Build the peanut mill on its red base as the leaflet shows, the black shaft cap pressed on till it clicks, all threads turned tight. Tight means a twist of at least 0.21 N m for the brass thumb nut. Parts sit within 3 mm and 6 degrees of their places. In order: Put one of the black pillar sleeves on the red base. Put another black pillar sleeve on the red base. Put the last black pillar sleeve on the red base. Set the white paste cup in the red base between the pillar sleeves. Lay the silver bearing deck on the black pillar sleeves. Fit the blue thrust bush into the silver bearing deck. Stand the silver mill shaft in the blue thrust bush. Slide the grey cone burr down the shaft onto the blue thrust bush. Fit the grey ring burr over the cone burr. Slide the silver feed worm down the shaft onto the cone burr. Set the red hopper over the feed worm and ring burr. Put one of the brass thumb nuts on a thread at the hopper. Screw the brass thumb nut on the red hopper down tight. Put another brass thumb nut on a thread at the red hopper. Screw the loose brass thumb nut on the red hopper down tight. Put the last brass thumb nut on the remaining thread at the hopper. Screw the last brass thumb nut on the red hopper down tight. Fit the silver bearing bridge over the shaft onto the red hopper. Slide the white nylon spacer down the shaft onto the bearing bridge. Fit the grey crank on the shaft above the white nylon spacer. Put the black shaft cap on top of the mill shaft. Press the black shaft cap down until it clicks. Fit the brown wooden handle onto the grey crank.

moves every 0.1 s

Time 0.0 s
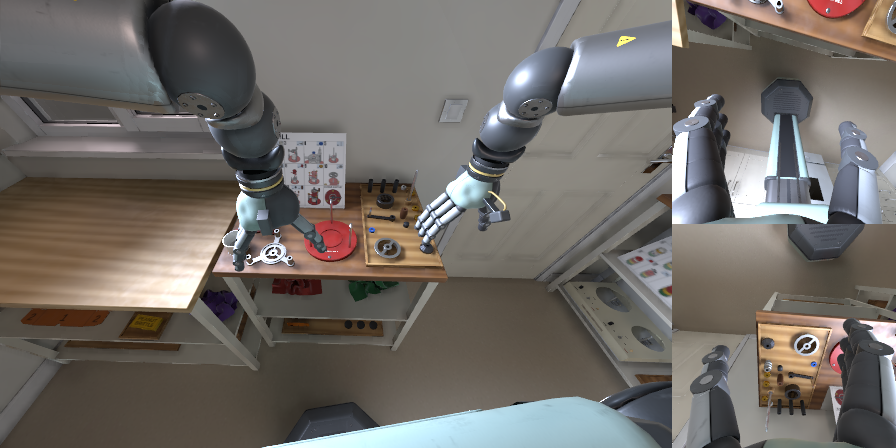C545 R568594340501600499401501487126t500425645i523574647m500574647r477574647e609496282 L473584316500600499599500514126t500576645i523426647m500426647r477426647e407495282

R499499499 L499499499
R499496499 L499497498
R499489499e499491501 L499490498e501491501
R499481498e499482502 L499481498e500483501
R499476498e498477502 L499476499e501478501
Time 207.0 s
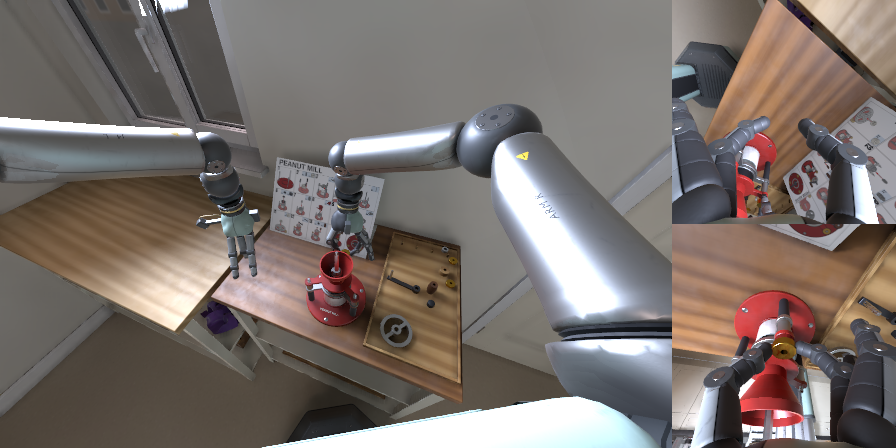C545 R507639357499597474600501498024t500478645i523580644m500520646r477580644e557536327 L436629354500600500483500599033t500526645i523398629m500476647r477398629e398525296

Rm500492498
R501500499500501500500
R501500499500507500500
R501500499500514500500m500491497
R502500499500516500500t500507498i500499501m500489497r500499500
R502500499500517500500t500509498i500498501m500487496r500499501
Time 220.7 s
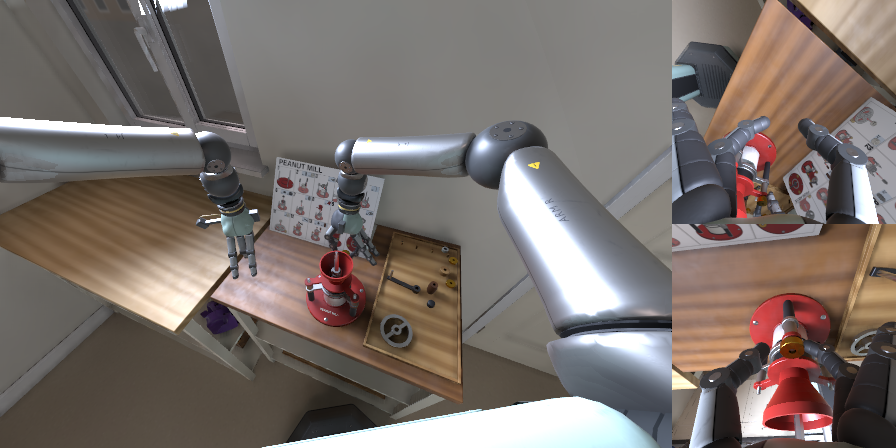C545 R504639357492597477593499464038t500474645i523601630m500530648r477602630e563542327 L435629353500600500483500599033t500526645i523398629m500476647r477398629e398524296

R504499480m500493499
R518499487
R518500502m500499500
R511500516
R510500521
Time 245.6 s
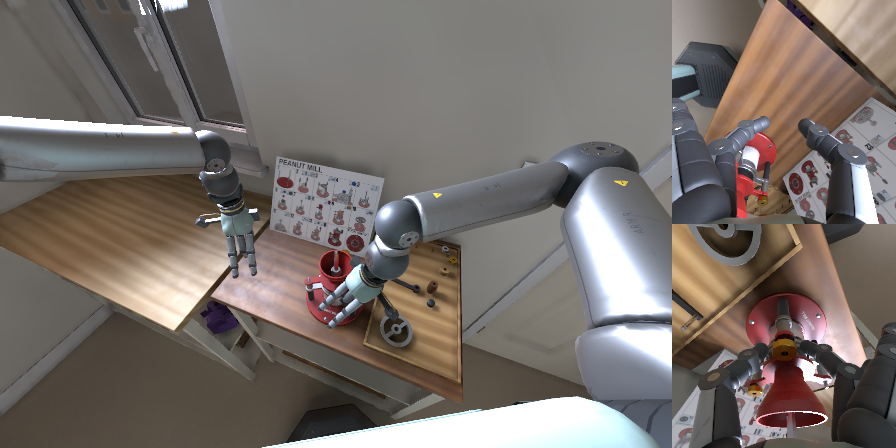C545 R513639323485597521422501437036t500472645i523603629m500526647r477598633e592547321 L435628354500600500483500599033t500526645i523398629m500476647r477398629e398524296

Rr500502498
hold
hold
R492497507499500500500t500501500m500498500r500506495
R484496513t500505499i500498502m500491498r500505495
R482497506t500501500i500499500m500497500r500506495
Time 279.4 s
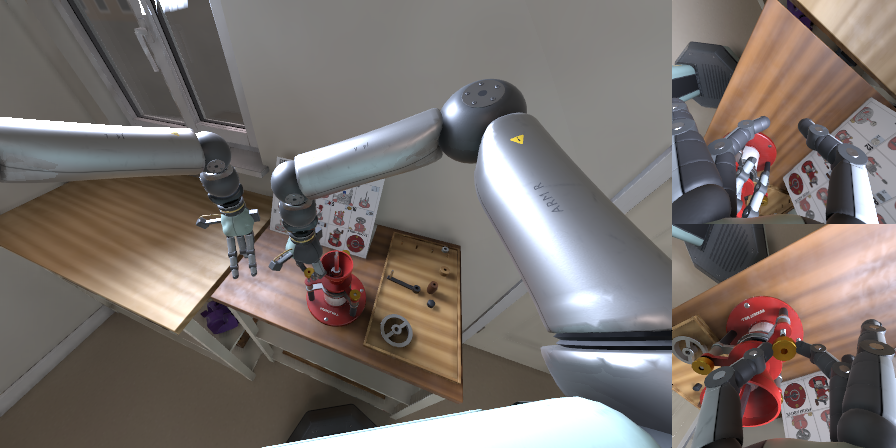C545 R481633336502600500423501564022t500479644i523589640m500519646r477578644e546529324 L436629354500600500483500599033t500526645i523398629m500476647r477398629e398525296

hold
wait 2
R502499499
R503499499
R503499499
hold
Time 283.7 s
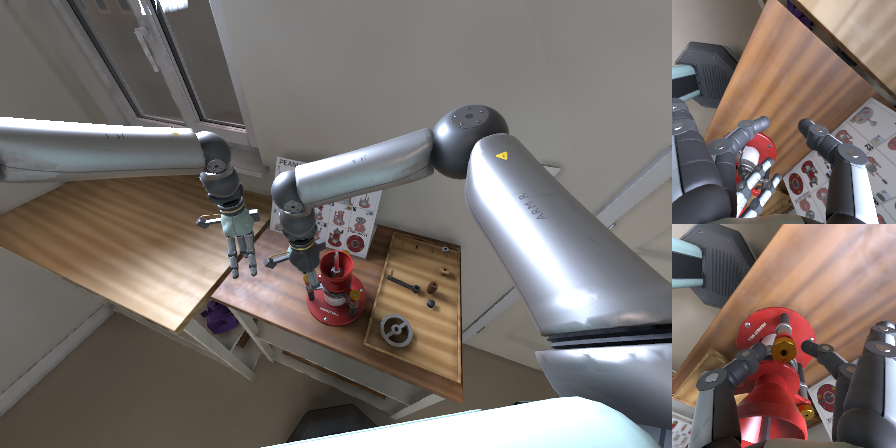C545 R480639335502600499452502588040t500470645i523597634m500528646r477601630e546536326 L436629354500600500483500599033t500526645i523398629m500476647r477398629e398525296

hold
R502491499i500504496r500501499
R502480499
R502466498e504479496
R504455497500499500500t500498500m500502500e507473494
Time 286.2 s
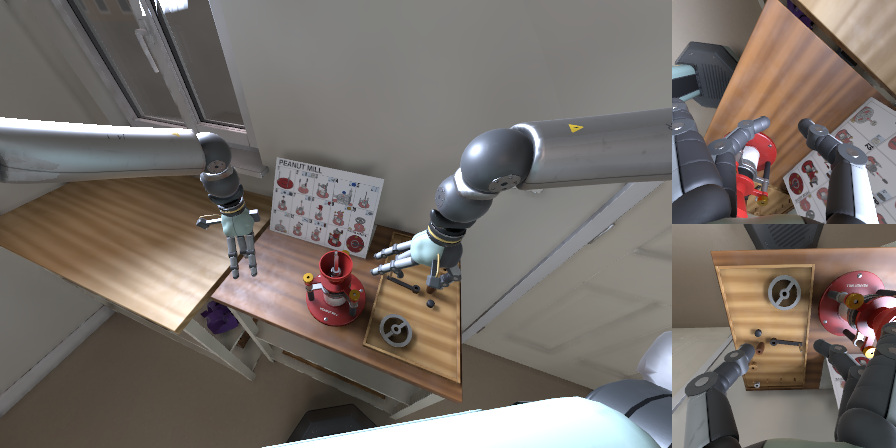C545 R550613318500600500404500527070t500455645i523602629m500543646r477602629e615518297 L435629354500600500483500599033t500526645i523398629m500476647r477398629e398525297

R527525492501491500500t500495500m500505500
R520533494501493499500t500493500m500507500e512520497
R511538496500496499500t500490500m500510500e503518506
R504538498t500488500m500511500
R501538498t500488500m500511500e498525513
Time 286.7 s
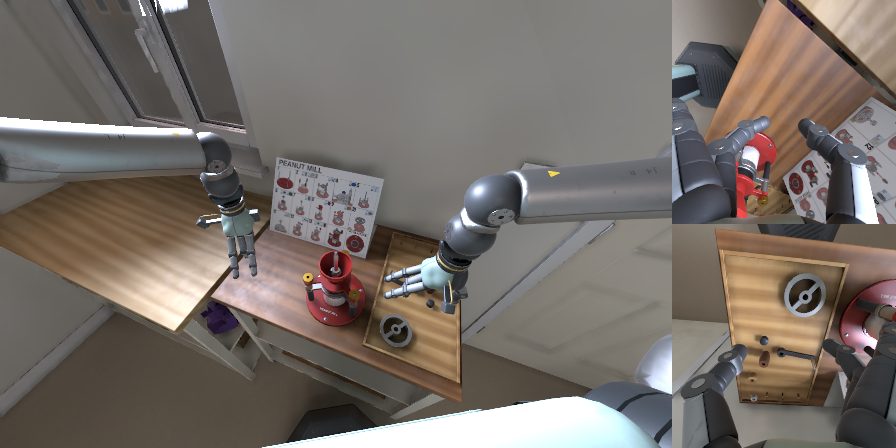C545 R558633317501600500402501518092t500445645i523602629m500555647r477602629e621530296 L435629354500600500483500599033t500526645i523398629m500476647r477398629e398525297

R500538499t500491500e497529513
R500536499e500530510
R500531499e498527508
R500518498e500513504
R499505499e499503502
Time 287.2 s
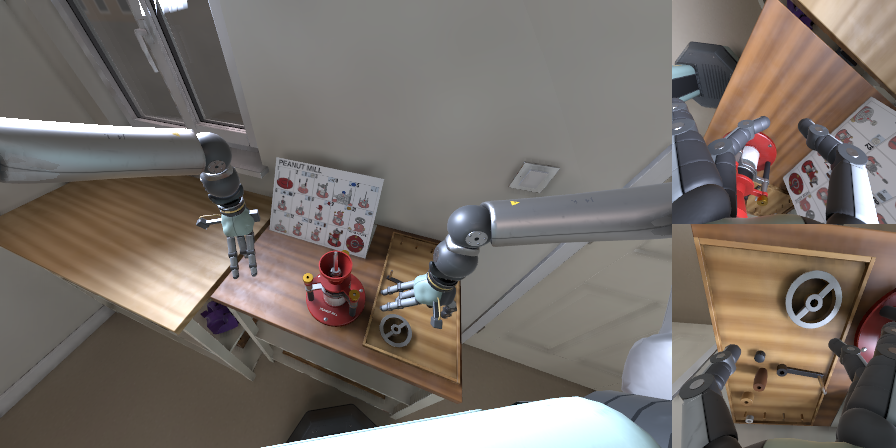C545 R558648316500600500402500518104t500439645i523602629m500560647r477602629e621543300 L435629354500600500483500599033t500526645i523398629m500476647r477398629e398525296

hold
hold
hold
hold
R499499499 L499500499
R498499499
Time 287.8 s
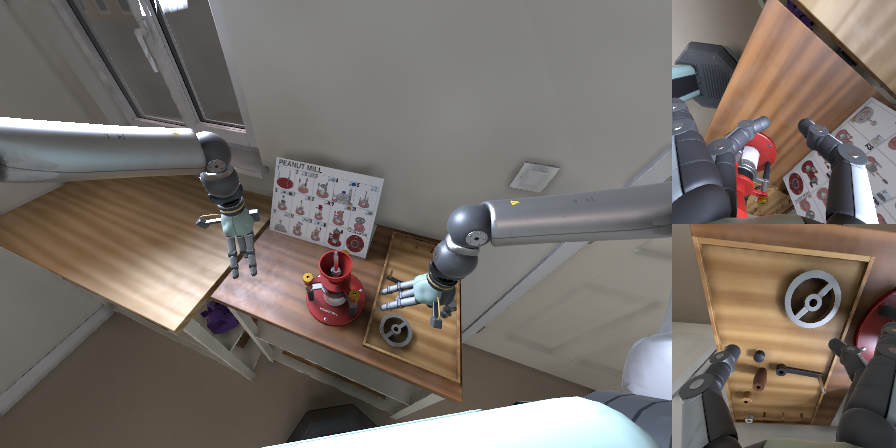C545 R557648317500600500402500518104t500438645i523602629m500560647r477602629e620542300 L435629354500600500483500599033t500526645i523398629m500476647r477398629e398525296

hold
hold
hold
R500504499
R500508499e500509502
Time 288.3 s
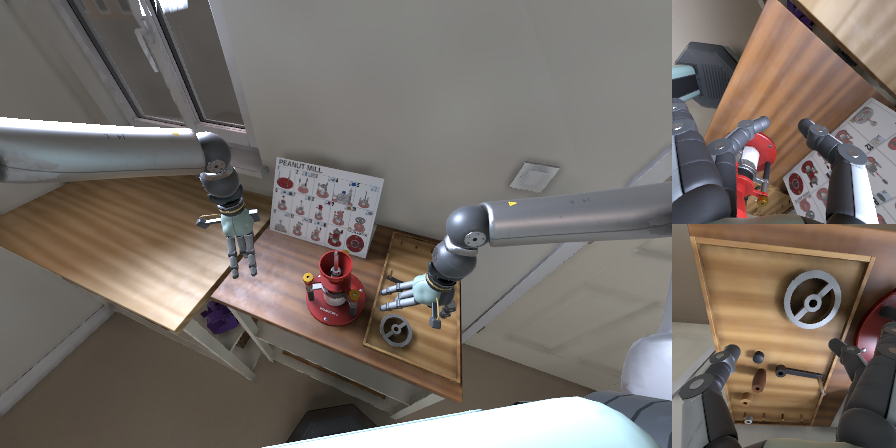C545 R557649317500600500402501518104t500438645i523602629m500560647r477602629e620543301 L435629354500600500483500599033t500526645i523398629m500476647r477398629e398525296

R500506499 L499499499
R500502498
hold
hold
hold
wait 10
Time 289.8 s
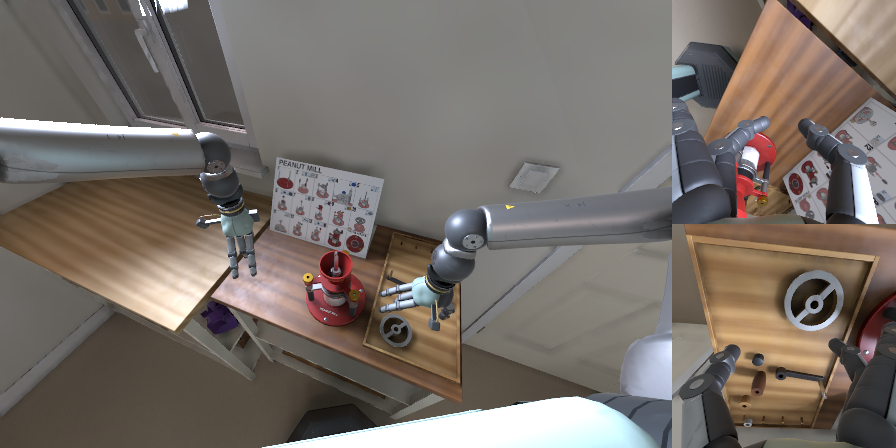C545 R557651316500600500402500518104t500438645i523602629m500560647r477602629e620545301 L435629354500600500483500599033t500526645i523398629m500476647r477398629e398525296

L501499498
L507499495500500499500
L516500491500500497500t500501500m500499500
L530501484501500495500
L541501479501500493500
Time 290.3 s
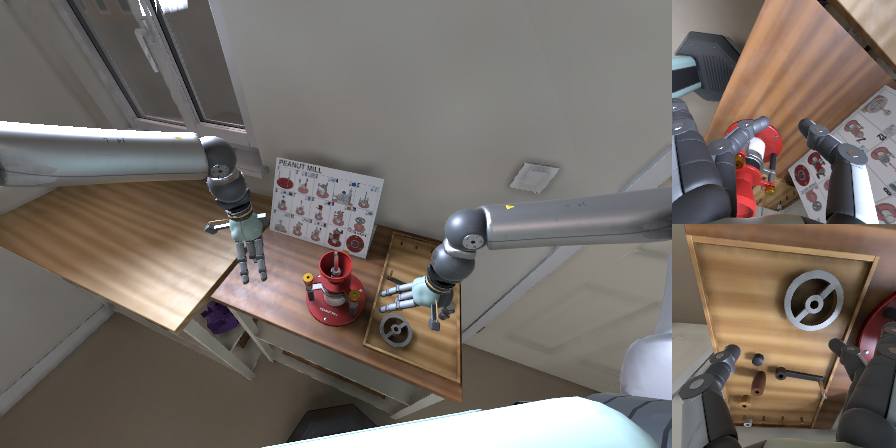C545 R557651316500600500402500518104t500438645i523602629m500560647r477602629e621545301 L445630349505600501483500599034t500526645i523398629m500475647r477398629e397526296

L546501477501500492500
L547501477502500492500t500501500m500499500
L548502477502500491500e503506504
L546502477501500491500
L540506480501500493500
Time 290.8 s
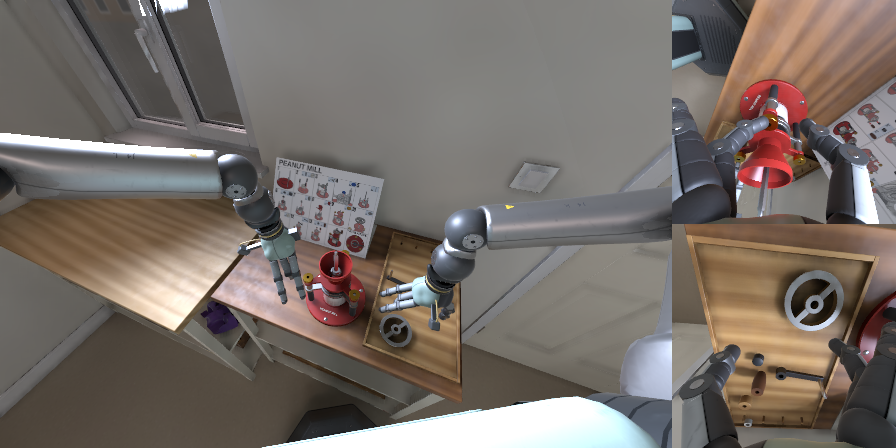C545 R557651316500600500402500518104t500438645i523602629m500560647r477602629e620545301 L471631338520598504483500599035t500527645i523398629m500474647r477398629e398529298

L532510484501500494500
L518511490
L505510495
L499506499
R499499499 L498502499
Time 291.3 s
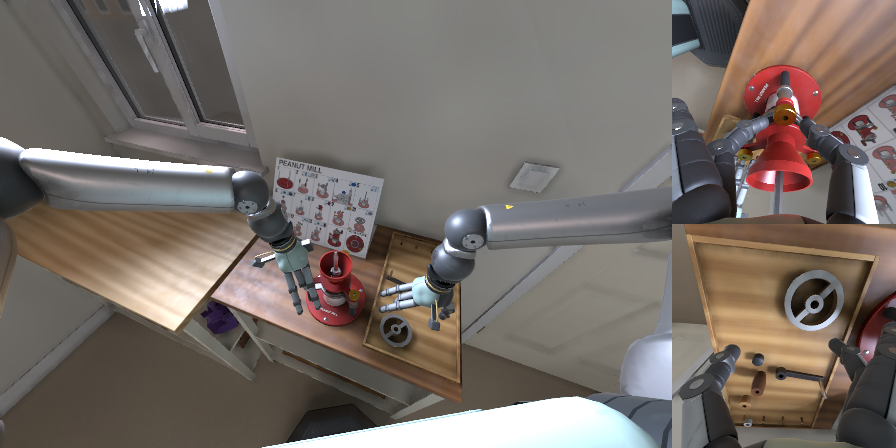C545 R557651316500600500402500518104t500438645i523602629m500560647r477602629e620545301 L478636335524597504483500599036t500527645i523398629m500474647r477398629e400534301

hold
L499500499
hold
hold
hold
L499502499
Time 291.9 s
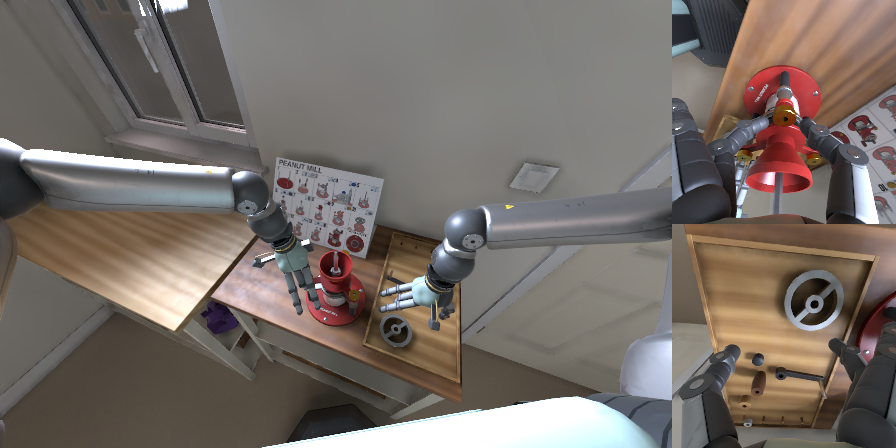C545 R557651317500600500402500518104t500438645i523602629m500560647r477602629e620545301 L478636335524597504483500599036t500527645i523398629m500474647r477398629e400534301

L499505499500501500500t500499500m500502500
L499507498m500501500
L497507498
L488504497
L480500495
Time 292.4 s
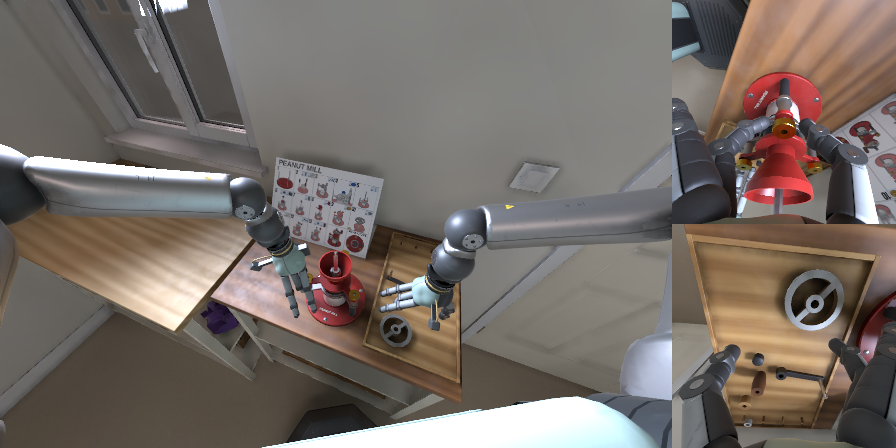C545 R557651316500600500402500518104t500438645i523602629m500560647r477602629e620545301 L475640334524597504484500599034t500527645i523398629m500475647r477398629e398536300

L485499488
L497499484e496498497
L512499492e509498505
L522500503e518500511
L527500504
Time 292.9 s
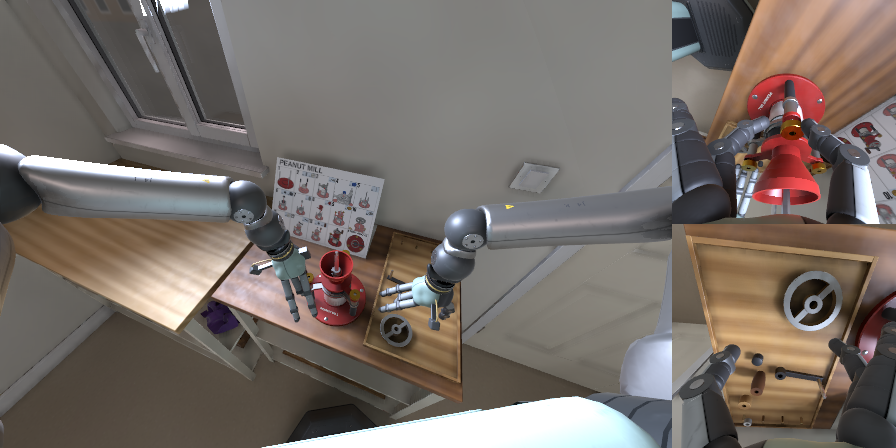C545 R558651317501600500402501518104t500438645i523602629m500560647r477602629e621545301 L478640332524597505483499599038t500530646i523398629m500475647r477398629e399536300

L530500500
L517500513t500494499
L499498528t500493499
L485498520t500497500
L476500502t500499500
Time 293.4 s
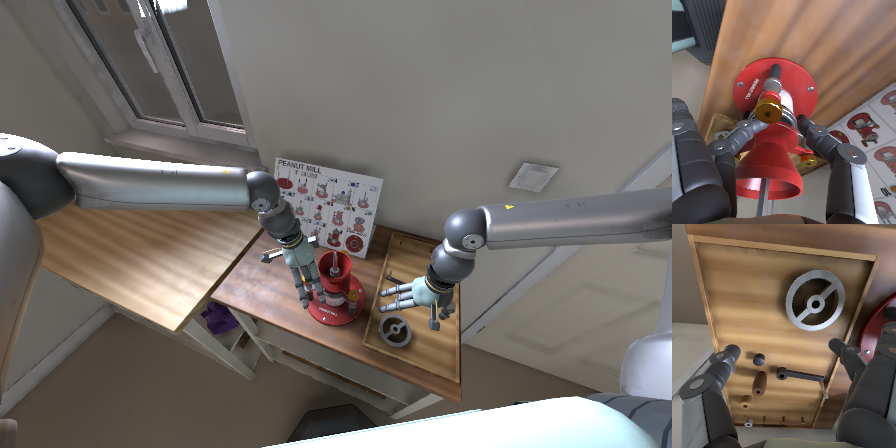C545 R557651316500600500402500518104t500438645i523602629m500560647r477602629e620545301 L480639340525597504484500599036t500525645i523398629m500472648r477398629e404537304

L471500496t500501500
L469500495m500508498e481496489
L483500482m500513498e486496491
L500500468m500510498e490497494
L514499479500501500500m500503500
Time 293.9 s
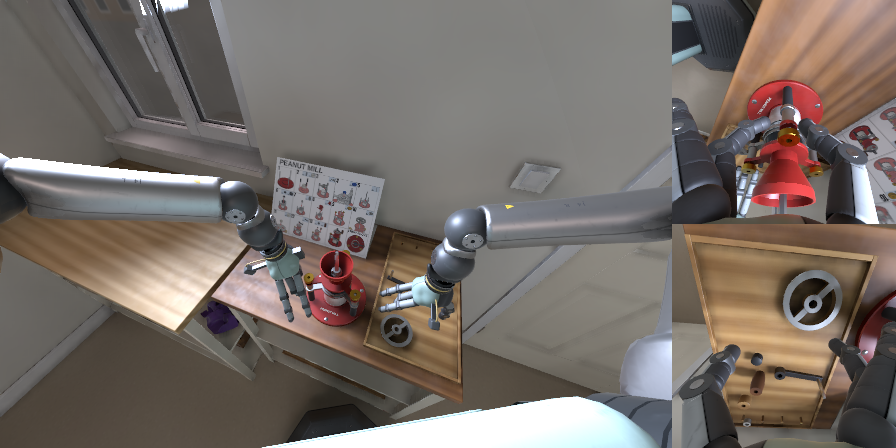C545 R558650317501600500402501518104t500438645i523602629m500560647r477602629e621545301 L474640330524597504484500599032t500526645i523398629m500477646r477398629e396535299

L523498498m500499500
L527499503
L529500500
L516500513t500493499
L499499528
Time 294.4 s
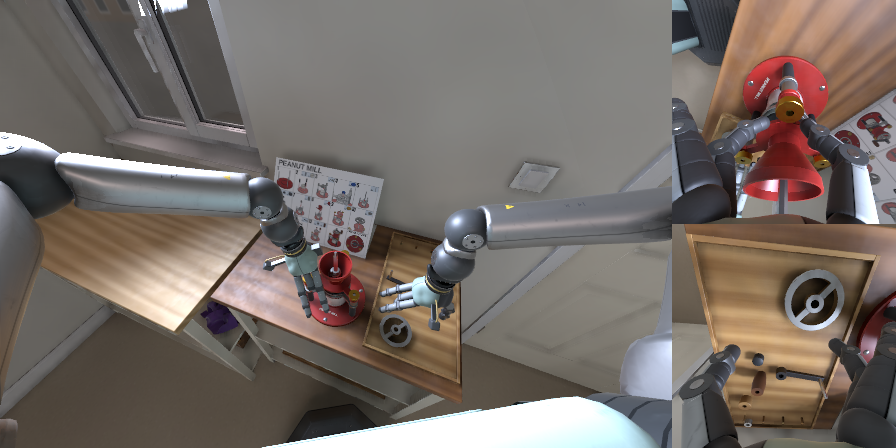C545 R557651316500600500402500518104t500438645i523602629m500560647r477602629e620545301 L483640337524597504484500599034t500527645i523398629m500476647r477398629e404536304

L484499520t500498499
L476500502
L471500496
L468500495m500508498e481496489
L482499482m500513498e484495490
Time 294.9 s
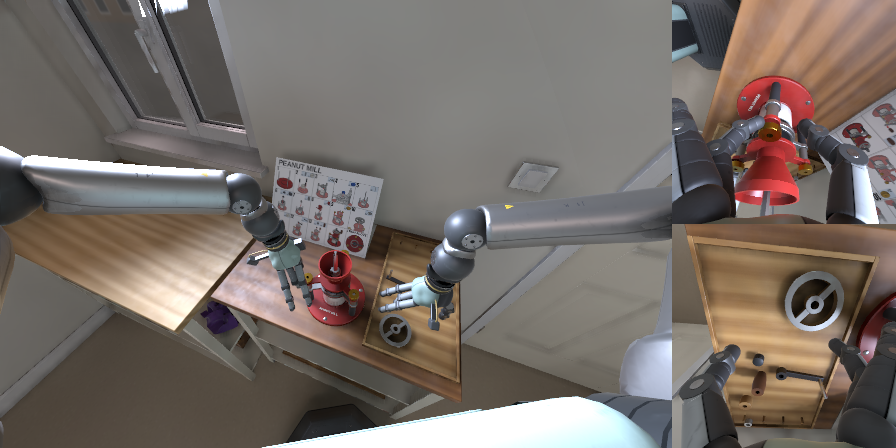C545 R557650317500600500402500518104t500438645i523602629m500560647r477602629e620545301 L472640338524597504484500599036t500526645i523398629m500472647r477398629e398536301

L500500468e490497494
L515500479m500502500
L523499498m500499500
L527499502
L529499500t500497500
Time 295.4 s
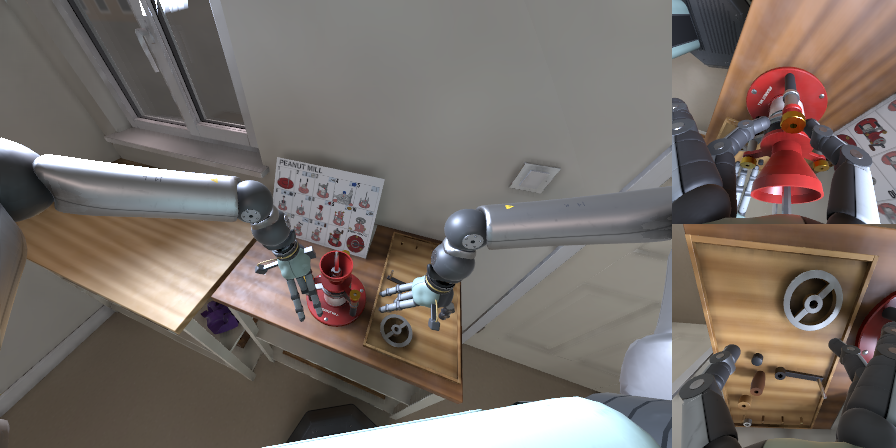C545 R557651316501600500402501518104t500438645i523602629m500560647r477602629e621545301 L481640332524597504484500599038t500532645i523398629m500476646r477398629e401536301

L516500513t500493499
L499499528
L485499520t500498500
L476500502
L471500496m500501500
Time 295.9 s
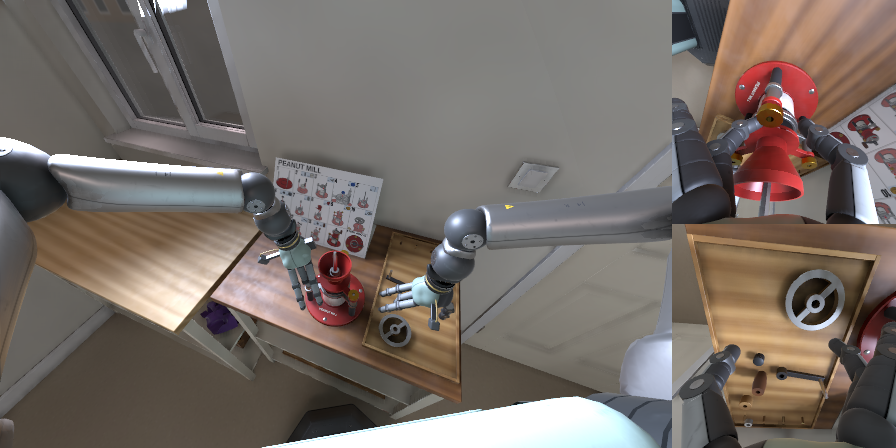C545 R557651317500600500402500518104t500438645i523602629m500560647r477602629e619545301 L478640339525597503484501599042t500526645i523398629m500466648r477398629e402537303

L468500499m500508499e482496490
L479499501m500513498
Lm500512498
L500500499m500503500
Lm500499500
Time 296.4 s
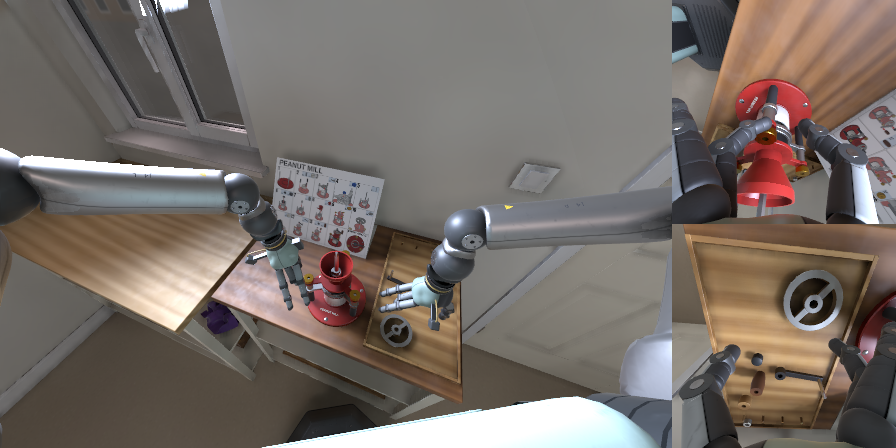C545 R557651316500600500402500518104t500438645i523602629m500560647r477602629e620545301 L472640339524597504484500599031t500526645i523398629m500478646r477398629e398536300

hold
hold
hold
hold
L499499499
L499499498
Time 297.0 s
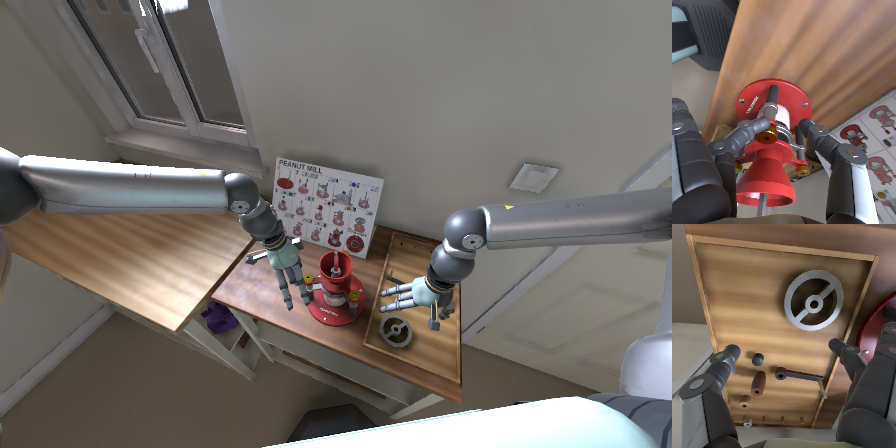C545 R557651317500600500402500518104t500438645i523602629m500560647r477602629e620545301 L472640339524597504484500599033t500526645i523398629m500476646r477398629e398536300

hold
hold
L502499480
L507500465
L514499477
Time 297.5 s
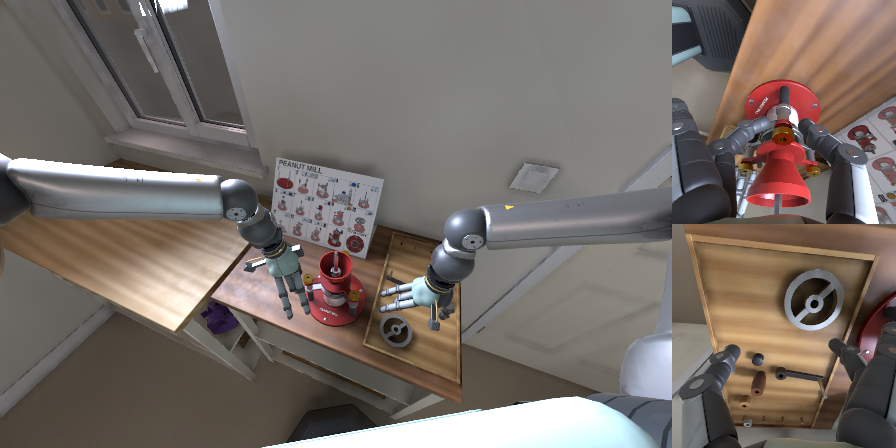C545 R557651316500600500402500518104t500438645i523602629m500560647r477602629e620545301 L473640331524597504484500599033t500526645i523398629m500476646r477398629e396536298

L521499497
L527500504
L530500501e524500512
L518499513t500493498
L501498528t500492498
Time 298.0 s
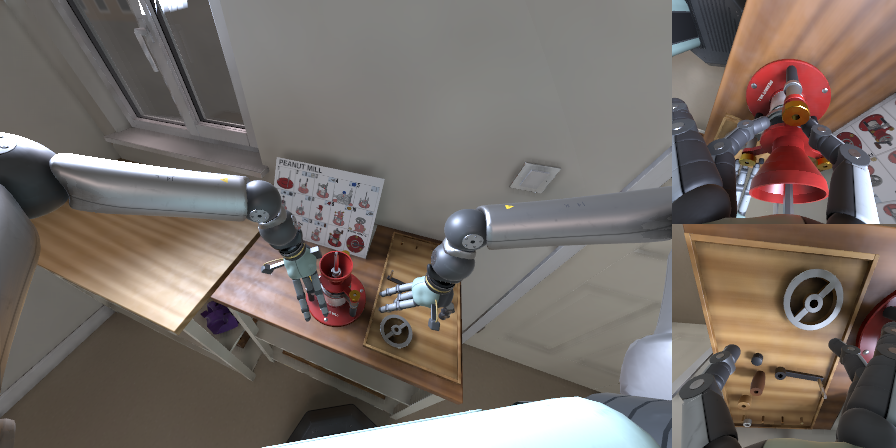C545 R557651316500600500402500518104t500438645i523602629m500560647r477602629e620545301 L483640334524597504484500599035t500528645i523398629m500476646r477398629e405536303

L486499520t500497499
L475500503
L470500496t500501500
L468500495
L483500483m500512498
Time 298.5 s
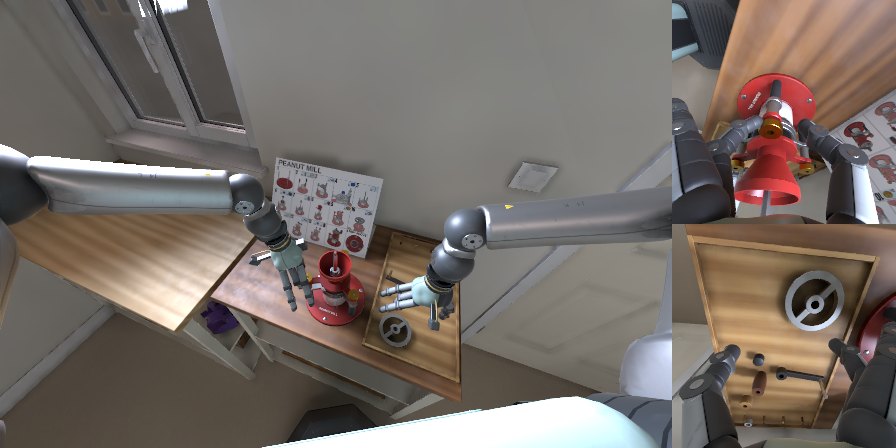C545 R557651317500600500402500518104t500438645i523602629m500560647r477602629e620545302 L473640338524597504484500599038t500526644i523398629m500470647r477398629e397536300

L501500468e492497495
L515499478m500502500
L523499497m500499500
L527500503t500500501
L529500500
